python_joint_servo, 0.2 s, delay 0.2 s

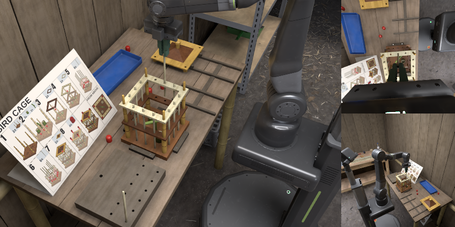R joints -20 15 86 -1 80 -69, 462 77 303, -1 -2 -100, -100 0 1, 6. Torso joints 466. Base. Camera 10 929 1081, 30 -60 -75, -89 -45 0
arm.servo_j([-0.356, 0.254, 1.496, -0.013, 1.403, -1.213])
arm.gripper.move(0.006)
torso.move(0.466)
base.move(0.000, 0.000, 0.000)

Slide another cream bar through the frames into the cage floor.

arm.servo_j([-0.358, 0.289, 1.575, -0.017, 1.288, -1.208])
arm.gripper.move(0.000)
